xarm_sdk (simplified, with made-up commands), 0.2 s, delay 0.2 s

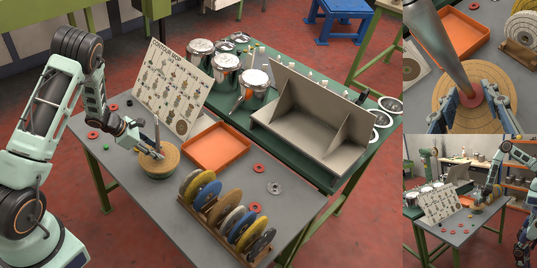R 544 94 101, 49 -41 -77, -63 -77 1, 44. Base. Camera -34 -514 1046, 57 40 -71, 61 -79 4
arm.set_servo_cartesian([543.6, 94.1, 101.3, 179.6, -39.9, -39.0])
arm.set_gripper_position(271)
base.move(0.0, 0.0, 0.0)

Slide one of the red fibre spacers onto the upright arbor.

arm.set_servo_cartesian([542.2, 94.6, 101.5, 179.5, -39.6, -39.0])
arm.set_gripper_position(377)
base.move(0.1, 0.1, 0.0)
